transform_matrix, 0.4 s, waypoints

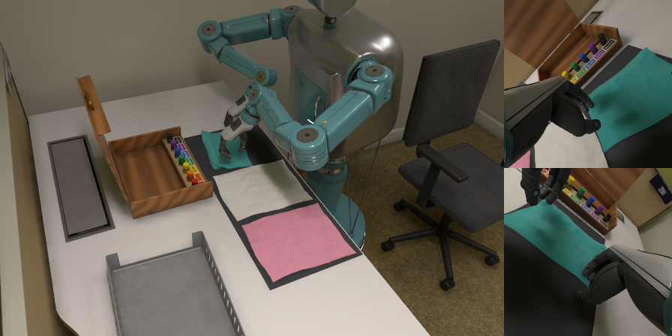R 359 -107 22, -9 2 -100, 97 -20 -9, 26, tips 15 26 124, 21 67 125, 4 67 125. L 445 44 58, -14 -3 -99, -99 7 14, 26, tips 15 -26 124, 21 -67 125, 4 -67 126. Base. Camera 917 1073 955, -35 -67 -65, -90 42 5
right matrix: 0.205 0.975 -0.086 0.359 0.979 -0.204 0.023 -0.107 0.004 -0.089 -0.996 0.022; gripper: 0.026; thumb: 0.015 0.026 0.124; index: 0.021 0.067 0.125; middle: 0.004 0.067 0.125
left matrix: -0.066 -0.987 -0.143 0.445 -0.997 0.071 -0.029 0.044 0.039 0.141 -0.989 0.058; gripper: 0.026; thumb: 0.015 -0.026 0.124; index: 0.021 -0.067 0.125; middle: 0.004 -0.067 0.126
base: 0.000 0.000 0.000

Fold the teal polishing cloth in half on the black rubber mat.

right matrix: 0.205 0.975 -0.087 0.359 0.979 -0.204 0.022 -0.107 0.004 -0.090 -0.996 0.020; thumb: 0.015 0.026 0.125
left middle: 0.004 -0.068 0.125
